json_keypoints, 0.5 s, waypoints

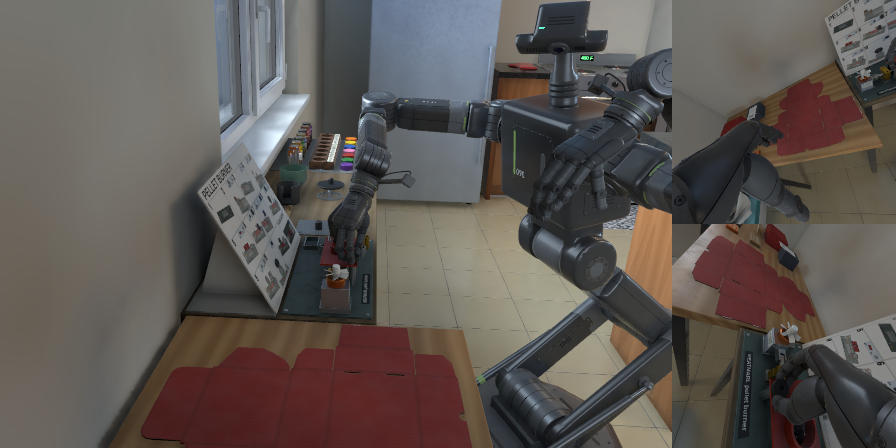R 524 -14 78, 0 1 -100, 75 66 0, 18, tips 15 31 124, 23 65 125, 5 62 125, -10 40 60, -21 39 54. L 328 429 333, 0 0 -100, -100 0 0, 96, tips 15 12 123, 21 -106 124, 4 -106 125, -13 -107 122, -28 -104 102. Base. Camera 922 1155 630, -27 -89 -36, -96 28 2
{"right": {"points": [524.7, -14.6, 198.5, 510.1, -26.4, 78.4, 538.5, -1.4, 78.5], "thumb": [14.6, 30.7, 124.0], "index": [23.2, 64.8, 125.2], "middle": [5.3, 62.3, 124.7], "ring": [-9.6, 39.7, 59.6], "little": [-21.1, 39.4, 54.3]}, "left": {"points": [328.4, 428.9, 453.3, 270.3, 428.7, 333.4, 386.3, 428.6, 333.2], "thumb": [15.0, 12.0, 123.1], "index": [21.1, -105.6, 124.2], "middle": [4.0, -106.2, 125.3], "ring": [-12.6, -106.9, 121.5], "little": [-28.2, -104.4, 102.2]}, "base": [0.0, 0.0, 0.000]}

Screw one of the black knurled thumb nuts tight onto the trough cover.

{"right": {"points": [525.8, -13.9, 199.4, 515.5, -19.2, 79.4, 535.0, -7.1, 79.4], "thumb": [18.0, 57.5, 113.3], "index": [21.5, 51.2, 121.0], "middle": [6.0, 51.1, 120.0], "ring": [-10.1, 41.0, 57.2], "little": [-21.1, 40.4, 52.3]}, "left": {"points": [328.5, 428.7, 453.2, 270.4, 428.6, 333.3, 386.4, 428.6, 333.2]}}
